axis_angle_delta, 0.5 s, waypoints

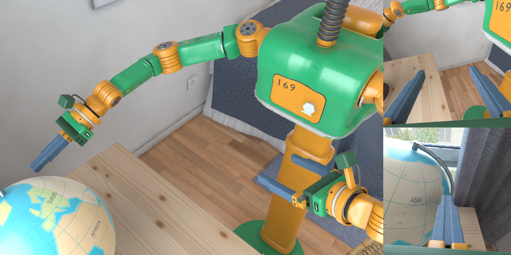R 624 -353 1057, 91 -6 -41, -7 -100 1, 0. L 306 76 1118, -23 -89 -38, -97 24 2, 80. Camera 769 249 1673, -54 -49 -69, -68 74 1

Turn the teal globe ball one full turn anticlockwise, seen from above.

right position: 1.6 8.7 7.8; rotation: 0.19 0.32 -0.93 0.1
left position: 0.0 0.0 0.0; rotation: -0.50 -0.40 -0.77 0.1
